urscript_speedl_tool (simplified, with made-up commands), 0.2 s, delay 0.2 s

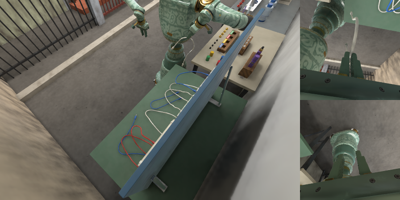R -97 793 1161, 10 99 10, -75 1 66, 30. L 245 656 913, -31 90 30, -69 0 -73, 5. Base. Camera 1859, -5 86 51, 100 6 0

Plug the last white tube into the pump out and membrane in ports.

right: speedl(in_tool([0.000, 0.000, 0.000, 0.00, 0.00, 0.00]), a=5)
right: rq_move(186)
left: speedl(in_tool([-0.173, 0.144, 0.051, 0.21, 0.00, 0.46]), a=5)
left: rq_move(255)
set_base([0.000, 0.000, 0.00])
